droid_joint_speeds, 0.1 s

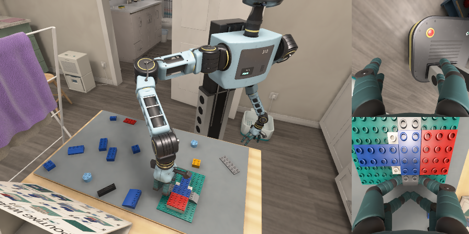R joints 92 95 -111 92 -91 70 -136, 359 -555 857, 1 0 -100, 69 -73 1, 25, tips 18 -21 130, 19 21 131, -19 6 126, -19 -5 126. L joints -35 -7 24 70 -154 42 -134, 58 268 469, 0 -18 -98, 0 -98 18, 112, tips 19 66 131, 19 -66 131, -19 -66 131, -19 66 131. Torso joints 699. Base. Camera 722 -704 1499, -70 35 -62, 43 90 3

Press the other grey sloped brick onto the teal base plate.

[0.00, 0.01, 0.01, 0.02, -0.01, 0.01, 0.02, 0.76, 0.000, -0.044, 0.006, 0.000, 0.061, 0.010, 0.000, 0.037, 0.011, 0.000, -0.037, 0.011, 0.01, 0.00, 0.00, -0.01, 0.00, 0.00, 0.00, 0.00, 0.000, 0.000, 0.000, 0.000, 0.000, 0.000, 0.000, 0.000, 0.000, 0.000, 0.000, 0.000, 0.001, 0.000, 0.000, 0.00]
